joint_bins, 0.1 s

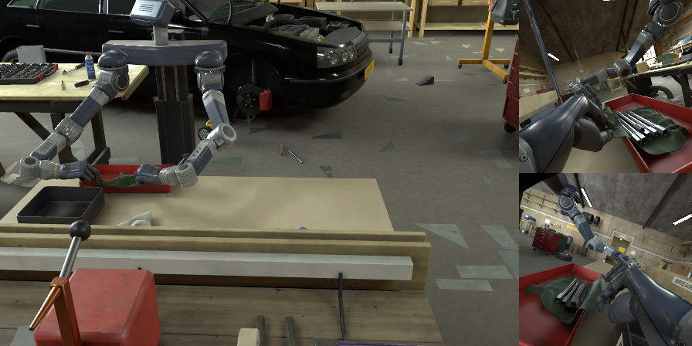R joints 32 60 -50 30 112 -113 -88, 496 -191 897, -37 54 -76, 0 82 58, 0, tips 14 43 123, 23 51 126, 6 53 125, -10 41 59, -21 40 53. L joints 12 57 -54 35 119 -94 -78, 493 -10 892, -47 -51 -72, 0 82 -58, 0, tips 16 -40 124, 24 -52 126, 6 -50 123, -10 -41 59, -22 -41 53. Torso joints 559. Base. Camera 2220 527 1744, -90 -5 -43, -5 100 -1

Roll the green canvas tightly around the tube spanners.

128 128 128 128 128 128 128 88 128 127 128 129 129 127 128 129 127 128 128 128 128 128 128 128 128 128 128 128 128 128 94 128 130 128 127 126 128 129 125 128 128 128 128 127 128 127 128 128 128 128
